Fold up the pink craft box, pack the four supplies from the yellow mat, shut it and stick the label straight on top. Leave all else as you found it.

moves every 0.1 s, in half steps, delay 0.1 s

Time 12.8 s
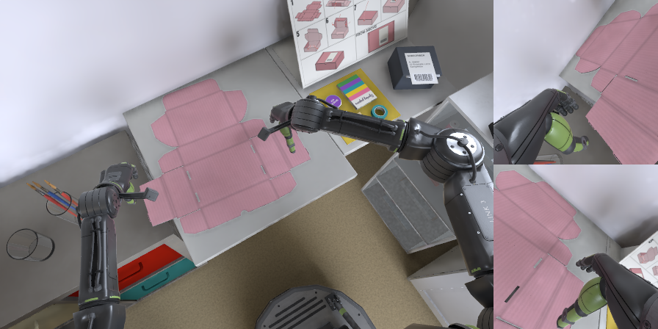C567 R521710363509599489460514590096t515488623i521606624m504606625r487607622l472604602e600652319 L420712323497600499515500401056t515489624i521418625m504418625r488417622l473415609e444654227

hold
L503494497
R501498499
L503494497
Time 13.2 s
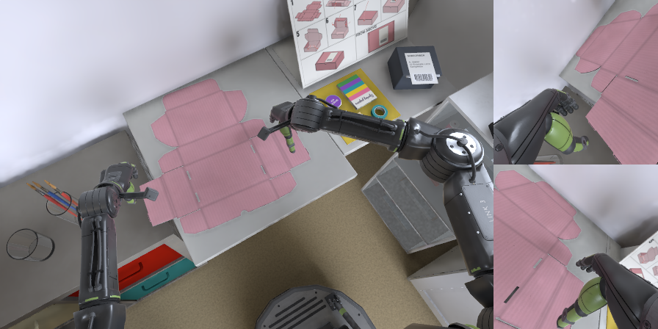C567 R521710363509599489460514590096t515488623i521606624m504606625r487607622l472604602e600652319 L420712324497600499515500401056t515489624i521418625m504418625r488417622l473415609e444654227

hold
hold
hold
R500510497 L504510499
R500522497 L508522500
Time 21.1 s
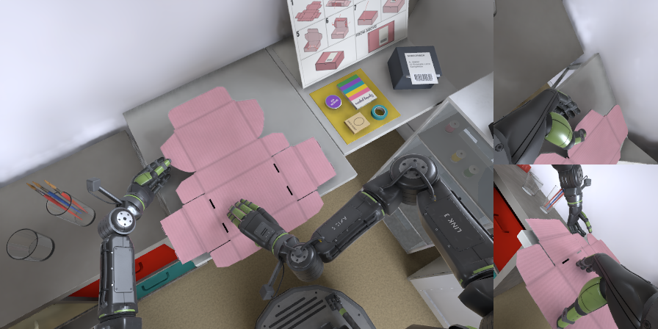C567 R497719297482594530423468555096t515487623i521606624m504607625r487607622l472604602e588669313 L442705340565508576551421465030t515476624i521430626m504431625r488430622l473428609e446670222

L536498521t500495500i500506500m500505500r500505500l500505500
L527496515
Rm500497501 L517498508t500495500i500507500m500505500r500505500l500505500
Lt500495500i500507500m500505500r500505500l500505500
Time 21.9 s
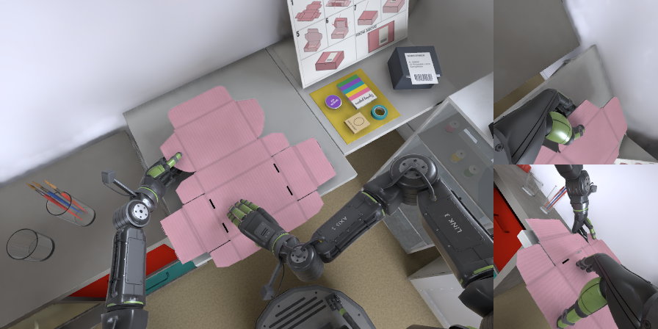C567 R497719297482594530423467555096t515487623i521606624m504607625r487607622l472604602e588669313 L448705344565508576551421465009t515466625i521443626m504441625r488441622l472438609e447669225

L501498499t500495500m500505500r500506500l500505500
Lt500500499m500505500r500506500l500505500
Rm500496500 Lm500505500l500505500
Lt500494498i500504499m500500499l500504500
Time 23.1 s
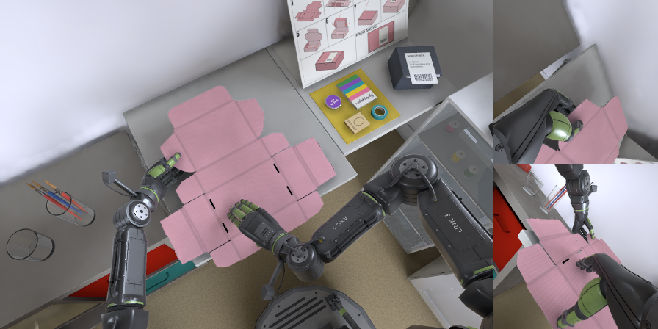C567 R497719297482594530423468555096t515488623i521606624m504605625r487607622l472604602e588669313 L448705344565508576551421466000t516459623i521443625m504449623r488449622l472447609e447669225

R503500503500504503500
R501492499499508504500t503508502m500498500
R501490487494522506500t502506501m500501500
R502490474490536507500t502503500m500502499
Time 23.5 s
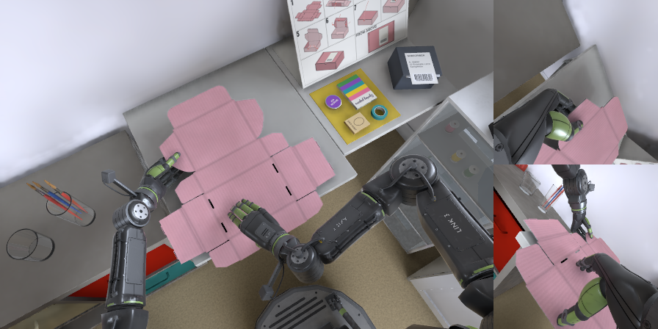C567 R498718296483594529428468562096t516492624i521606624m504604626r487607622l472604602e586671312 L448705344564508576551421466000t516458623i521443625m504449623r488449622l472447609e447669225

R504494467486540509500t501500499e456530474
R504498467486538509500t500496499
R505510477490528504500t498495500m500501500 L506496494503504506500
R504522490496514501500t498496500 L507496493506506508500
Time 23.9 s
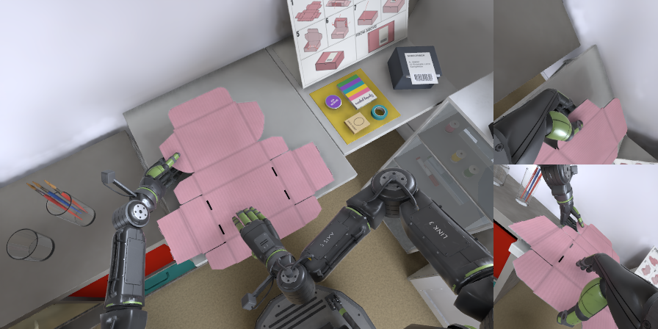C567 R498718290485596524447472580096t517491623i521606624m504606625r487607622l472604602e579676308 L448705344565509576551421465000t516458623i521443625m504449623r488449622l472447609e446669225

R503526497 L508498491507508510500t501480491
R501526499t499499500 L510498493507510510500
R501524499500500500500 L510496490507510510500
R503524500 L510496490507510510500
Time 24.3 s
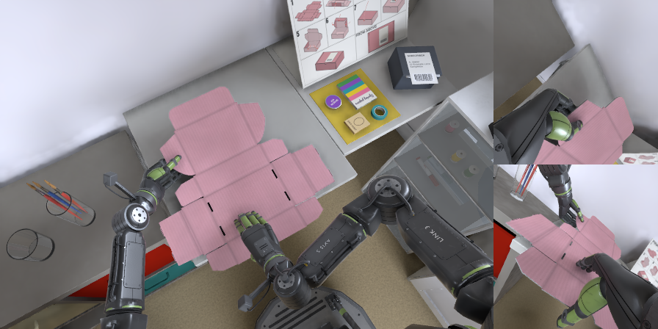C567 R498723289485596525451471582096t515488623i521606624m503608625r487607622l472604602e578680305 L449705342569510572554427458000t515458623i521443625m504447624r488449622l472447609e446671223

R503520500m501498501 L508498494m501507497
Lr501505498
R504512501m501496502 L506496500501502501500
Rm501495502
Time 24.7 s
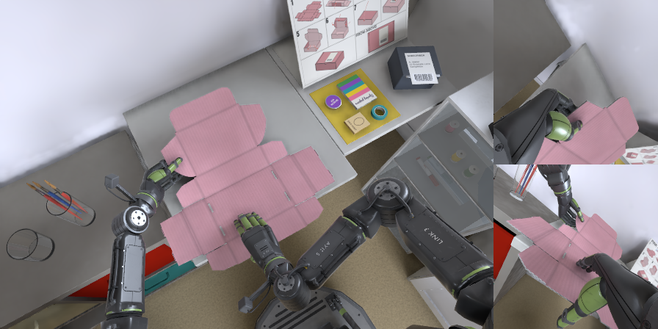C567 R498724289484595526451469582096t515488623i521607624m503609624r487607622l472604602e578681304 L449705341571510570555430454000t515458623i521444625m504447625r488449622l472447609e446672222

Ri500498501
Rm501494503 Lm501508496r500503498
Rm501493503 L507486493506510506500
L508472486514522514500
Rm501492502 L510468481517526519500
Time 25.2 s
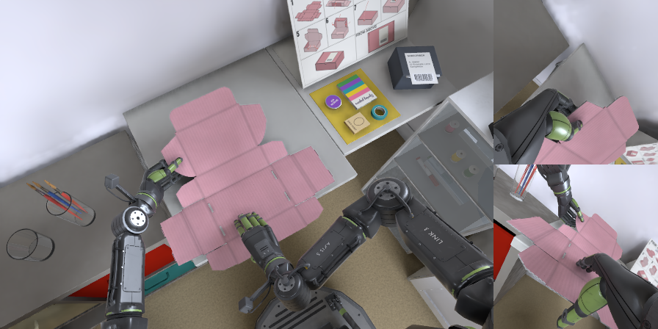C567 R498724289484595526451469582096t515488623i521606624m504609625r487607622l472604602e578681304 L450704340573510568555433451000t515458623i521444625m505447625r487449622l472447609e446672221

L511468480516526521500
Rm501491502 L514468477516526524500
Ri500498501 L515468476515526525500i499513495r501504498
Rm501491503 L517470474513524527500
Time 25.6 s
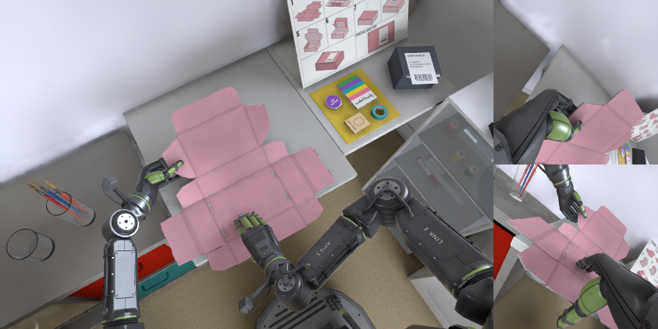C567 R498724289484595527451469582096t515488623i521606624m504609625r487607622l472604602e578681304 L452698336582514555554449433000t515458623i521445624m505447625r487449622l472447609e445674218

Rm501490503 L518472473515524528500
L519476471516524527500
L519478471516524527500i498511496m500509494
Rm501490502 L521480470516522527500
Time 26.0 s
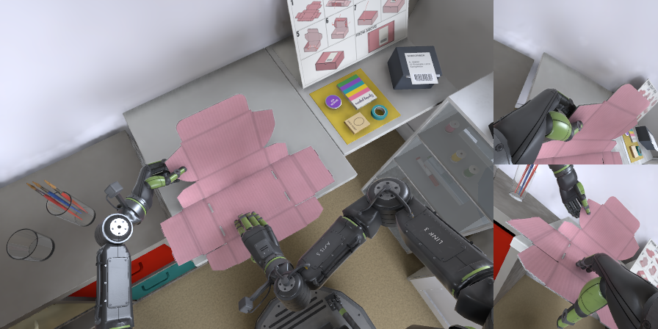C567 R498724290484595527451469582096t515488623i521605624m504608625r487607622l472604602e578681304 L456692328587527542549472417000t515459623i522446624m505447625r487449622l472447609e442674213

Rm501489502 L522482468515522528500e488492478
L522486466517522528500e488494475
Ri501500500 L523488464519520527500e492502473
Ri500501500 L523492464519518527500
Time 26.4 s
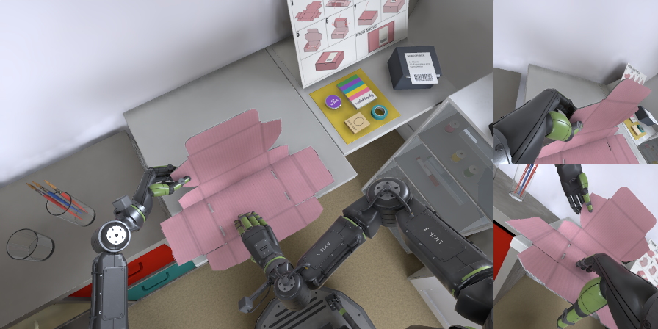C567 R498724290484595527452469582096t515488623i521605625m504608625r487607622l472604602e578681304 L459689322586539534540490409000t515459624i520446624m505447624r487449622l472447609e441673209

Rm501489502 L525496466520518528500
L525498463522518526500t503478491i500509497
Rm501488502 L526502461522518524500
L526506461524516524500
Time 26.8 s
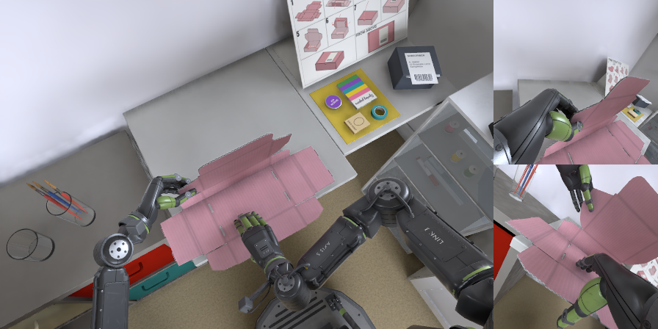C567 R498724290484595527452469582096t515488623i521606624m504608625r487607622l472604602e578681304 L464688313580551530526516405000t514460624i520447624m505447624r487449622l472447609e440676199

L528508463526516522500
Rm502487502 L526512464524514521500t504477489i500507497
L523514467524510518500
L523516470526506517500
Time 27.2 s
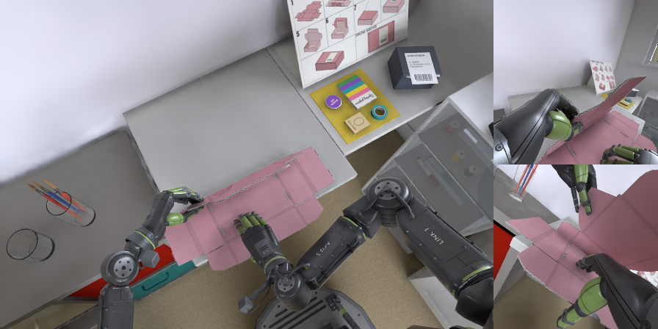C567 R498724290484595527452469582096t515488623i521606624m504608625r487607622l472604602e578681304 L469691305574558534512538408000t514461624i521448624m505448624r487449622l472447609e442682191

L521518473526502517500i499506498
Rm501487502 L519518474524502515500
L521520476524502512500e521532467
Rm501486502 L519522477524500512500
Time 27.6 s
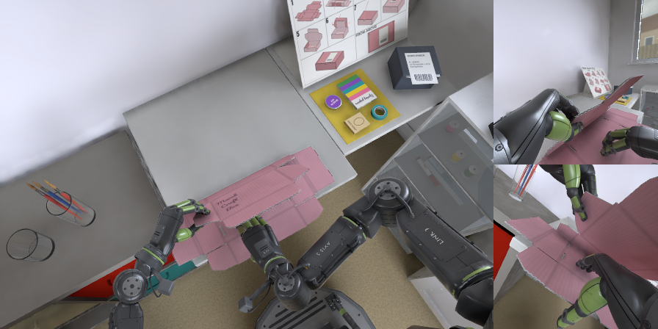C567 R498724290484595527452469582096t515488623i521606624m504607625r487607622l472604602e578681304 L472695299568558544505556418000t515461624i520448623m505448624r487449622l472447609e446689183

L519524480524500515500
L519524480524500515500
L518524481524500512500
L514516488514500508500
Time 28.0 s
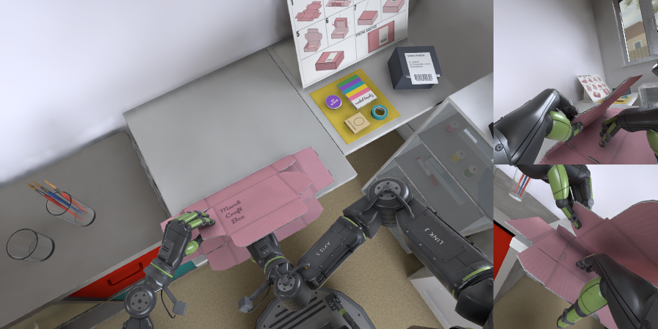C567 R498724290484595527452469582096t515488623i521606624m504607625r487607622l472604602e578681304 L474700294562556556498572430000t514461624i520448623m505448624r488449621l472447609e454698178

Rm501486502
L508504500500502500500
Rm501486502 L507502501
L506498506494500497500t505476490i500505499
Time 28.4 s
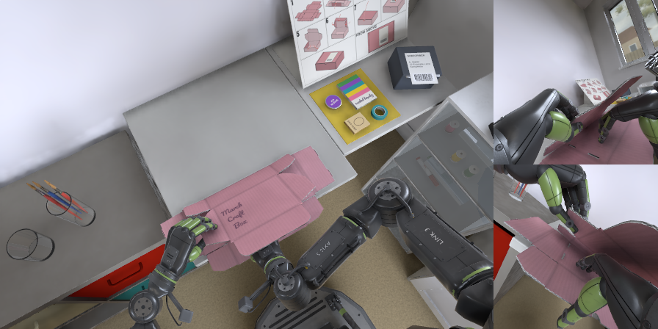C567 R498724290484595527452469582096t515488623i521606624m504607625r487607622l472604602e578681304 L475701293560554558496575434000t514461624i520448624m505448624r488449621l472447609e455699177

L502494510487498496500
L495484523474500489500
L488472536463500481500
L482468544457498478500e444432549
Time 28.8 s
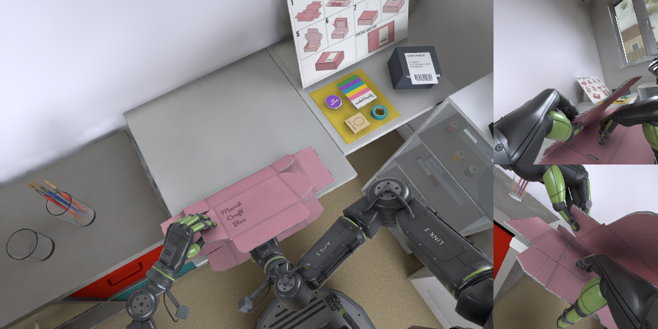C567 R498724290484595527452469582096t515488623i521606624m504607625r487607622l472604602e578681304 L473698295565557551500567426000t515461624i521448624m505448623r488450621l472447609e448692182

L480470547454496478500
L478476548454496478500
L477482550457498478500
Rm501485503 L477486550457498478500
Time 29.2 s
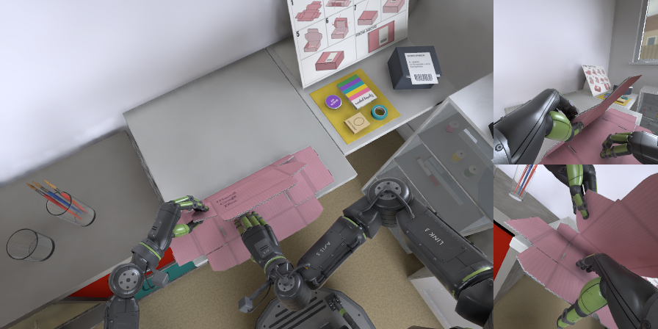C567 R498724290484595527452469582096t515488623i521606624m504607625r487607622l472604602e578681304 L470692303573558535509543410000t515461624i521448624m505448623r488450621l472447609e442682191

L477490550457498481500
L477496550457498481500
L475500551457496481500
Rm501485502 L474504550457496481500
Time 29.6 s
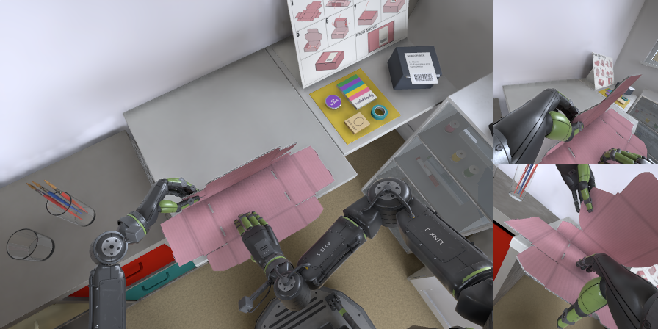C567 R498724290484595527452469582096t515488623i521606624m504607625r487607622l472604602e578681304 L465689312583553518513513402000t516461624i521448624m505448623r488450621l472447609e441675207

L475506549459498482500t503479491i500504498m500507496r500502499
L480506541464498485500t501491497i500502499m500503498r500501500
L485504530472498489500t500501500i500499500m500499500r500499500l500499500
L493500516483500495500t500503500i500497500m500497500r500497500l500497500
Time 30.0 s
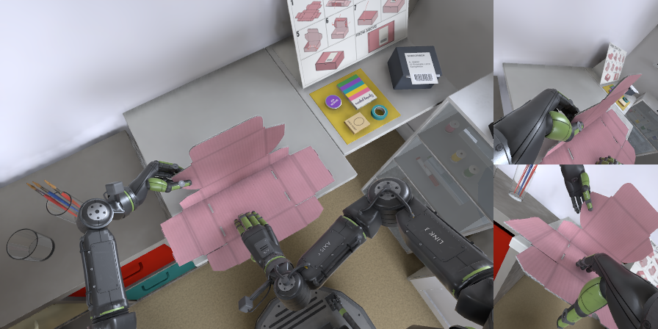C567 R498724290484595527452468582096t515488623i521606624m504606625r487607622l472604602e578681304 L460689322590542505513483402000t516461624i521447624m505448623r487450621l472447609e446667225

L497498506t500504499i500495500m500495500r500495500l500495500
Lt500514500i500484501m500485501r500481500l500486500
Lt500524500i500473501m500479502r500476500l499479501
L503496500t500520500i500479501l500478500
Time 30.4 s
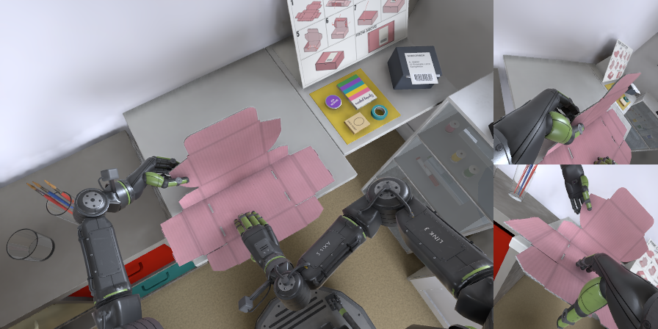C567 R498724290484595527452468582096t515488623i521606624m504606625r487607622l472604602e578681304 L458690324592540501512475404018t515470624i521437625m505438624r487438622l472438609e449664231

Rm501486502 Lt500511500i500489500m500487501r500488500
Lr500494500l501492499
hold
hold
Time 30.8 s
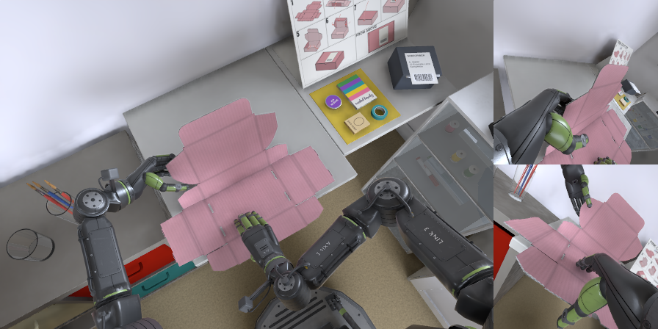C567 R498724290484595527452468582096t515488623i521606624m504606625r487607622l472604602e578681304 L458690324591540501512475404050t515486624i521421625m505422625r487421622l472419609e449664231

L476498485
L450498471
Rm500487502 L446496464501502501500
Rt500505501i500492501m500487501r500494500l500496502 L457498464504506507500
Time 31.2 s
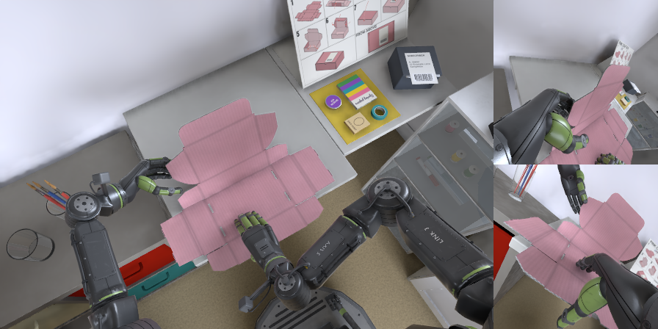C567 R498724290484595527452468582096t515488623i521606624m504606625r487607622l472604602e578681304 L453690321591540502512475404050t515486624i521421625m505421625r487420621l472418609e449663231

R506508497t500512501i500485501m500486500r500488500l500491505 L480500464510516518500
R506500497t500513501i500485501m500487500r500488500 L504500462516528527500e483494472
R513498496494496497500t500513500i500485500m500487500r500488500l500494503 L522500460520536534500e478498462
R518498495497492500500t500498501i500485501m500486501r500488500l501492503 L530498457523538539500e474502458
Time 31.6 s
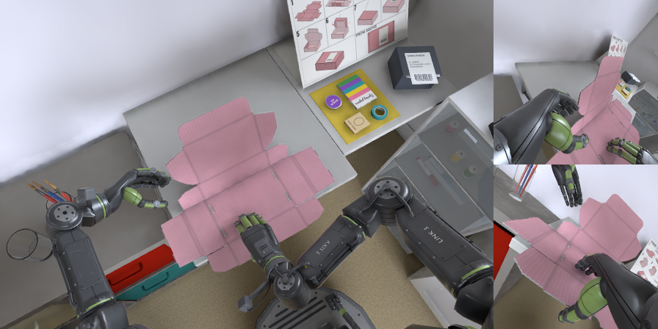C567 R498723290484595526451469582088t515497624i521597625m504602625r488596622l472597606e578681304 L447690313586551495503484401050t515486624i521420625m505421625r487420621l472418609e445661227

R523500497500490503500i500485501m500487501r500488500l501490502 L535500456523540539500e478504457
R524502498501488504500t500496500i500485501m500487501r500488500l501490502 L535500458525540538500e481502462
R525504500501488504500t500499500i500488500m500488500r500488500l500487500 L540504470525540538500e487500471
R527504501501488504500i500489500m500488500r500488500l500488500 L551508482525538538500
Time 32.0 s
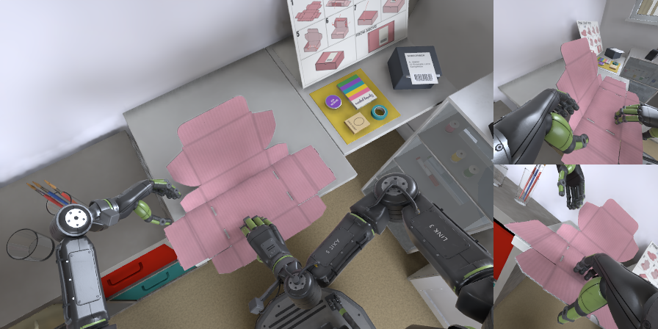C567 R501723289479594527447466578081t516493625i521586626m504591626r488582622l473586609e583680307 L453692303563576485477500403050t515486624i521420625m505421625r487420621l472418609e440662217

R527504501503488503500i500489500m500488500r500495500l500489500 L568512499525540538500
R528504499504488504500t498501500i500488500m500488500r500494500l500495500e533490512 L579516516525538538500
R528506499503488506500i500494499m500487499l500497500e534488514 L591518529523538539500
R528506499501488504500i500493499m500488499r500497500 L594520535523538539500
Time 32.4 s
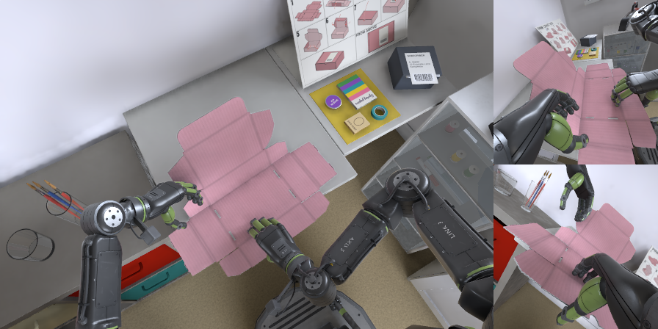C567 R505722289473592529442461571073t517491624i521577626m504582626r488573622l473573609e590679309 L465696303532594487448506415050t515486624i521420625m505421625r487420621l472418609e440663216

R528506499503488503500t499511503i499494499m500497499r500500499l500501500 L591526535523536536500
R528504499504488504500t499530503i499487497m500493497l500501500 L580532530520532531500
R527504501503488506500t500548500i499479494m500489497r500501500 L557540519514522520500
R525504500503488506500t501548496i499477493m500490497 L533550509509512511500
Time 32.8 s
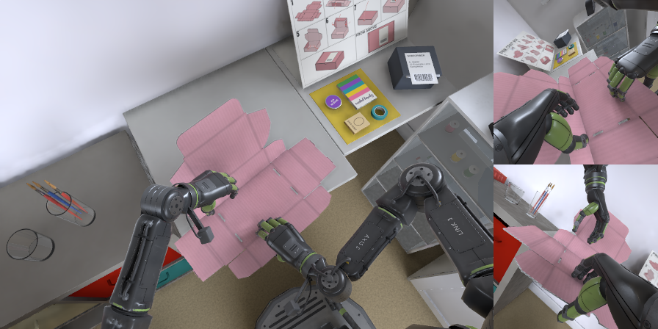C567 R510722290466589529438455565060t516499626i521572625m504576625r488571621l473573609e598677311 L483702311503600498426501432050t515486624i521420625m505421625r487420621l472418609e445664225

R525504500504488504500t501531496i500481494m500495499 L511556503503506506500e509518503
R525506500503488503500t501522492i500478495m500488499r500494500l500494500 L503554500501502501500
R525508500503488503500t501517490i499467494m501478498r500482500l500482500 L501542499
R525508500503486503500t499506495i499471496m501480499r500477500l500478500 L501530499
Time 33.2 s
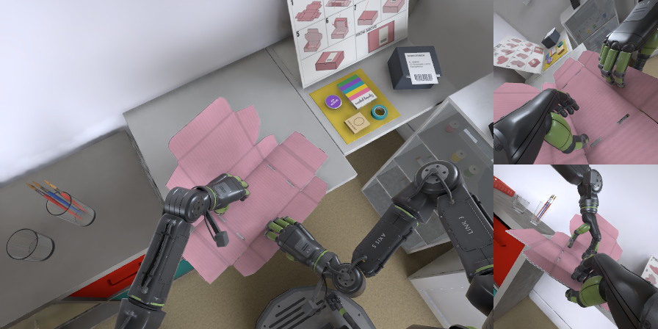C567 R515721290457585530436448556018t517534624i521566625m504569624r488569622l472570609e609676312 L487715312498600502423500437050t515486624i521420625m505421625r487420621l472418609e448669226

R527512498503486500500t498497499i498478496m500485498 L500522497
R530518498501488499500t498495500i498485495m500490497r501495498 L499520499
R530518498499488499500t499496500i498489496m500495498r501493497e537486499 L497516500m499499500
R531516497497488500500t499497500i499491497e537484499 L496518499t499500500
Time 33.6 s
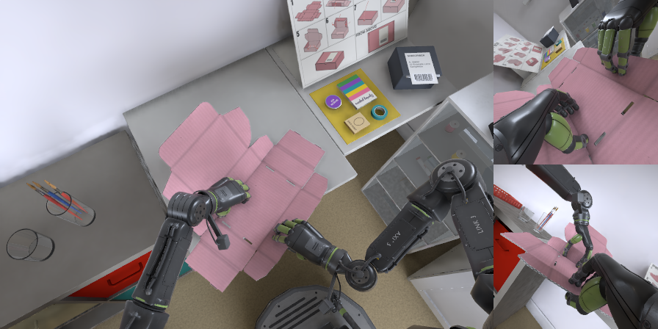C567 R519720290450581531434441547017t517526623i521556627m504559626r486557624l472551609e615674312 L488718312499600503422501437050t516486624i522420625m505421625r488421621l473418609e448671226

R532512498499488501500t499497500i499490497r500497499 Li499501501
R534508499501488501500t498498500r501495498 L493518499
R530508501501488501500t499497501i500493498m500496499
R524508501503490503500t499503501i500514498m500511499r501517499l499515501 Lt498500500i498501501r499499500
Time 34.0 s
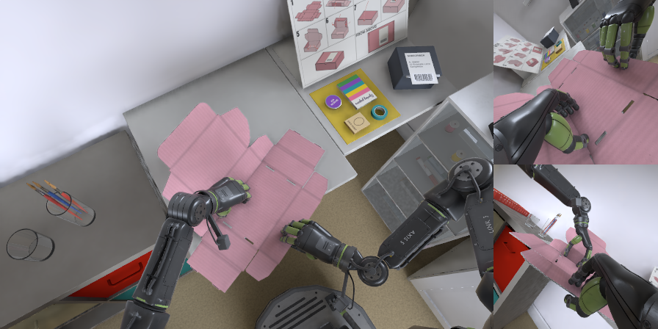C567 R524721290445578528432438540021t516521623i522555627m504559626r487554623l472550609e623671312 L488718312499600504422502437050t516486624i522421625m504421625r488421621l473418609e448671226

R516508501501494501500i500519498m500513499r499520499l499519500 Lt497499500
Ri499520496m500515498r500517499
Rt500502500i499509498m500505500r500505500l501507499 Li498499500
Ri499499500m500500501r501499500l501505500 L499500501500500500500
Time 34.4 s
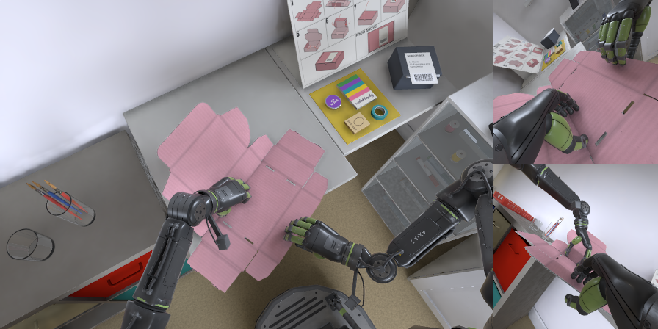C567 R527722290442577527432436536034t515524624i522574624m504572624r487572621l471568609e628670311 L488718313500600504422502437050t514486624i521422626m504420625r487420621l472418609e448671226

Ri500495501m500497501 Lr501500500
Ri500495501
Rr500499500 Lt500499500i501500500
hold
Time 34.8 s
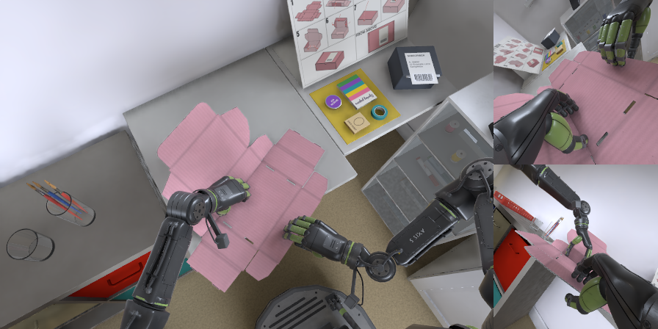C567 R527722290442577526431437536031t515524624i521570625m504570625r488571621l472571610e628670311 L488718313500600504422502437050t514486624i520421626m504420625r488420621l472418609e448671226

hold
L494508494499500501500i501500500
R501498496 L490520490497498503500
L490524490496498504500t500499500r499501501
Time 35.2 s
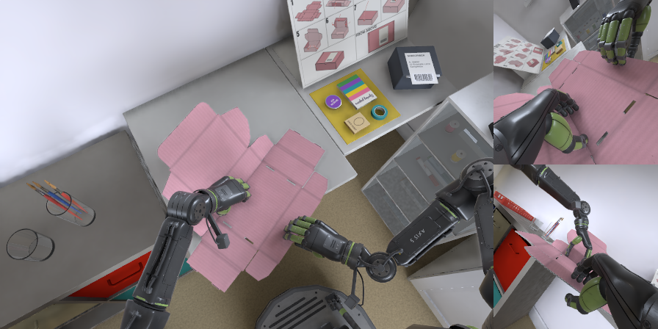C567 R527722290442577526431437536030t515524624i521569625m504570625r488570621l472571610e628670311 L488718313499600504422502437050t515485624i521420626m504420625r488419621l472418609e448671226

Li501501500
Lt501501500i501502500
Lr499503500
L491524492i501503500
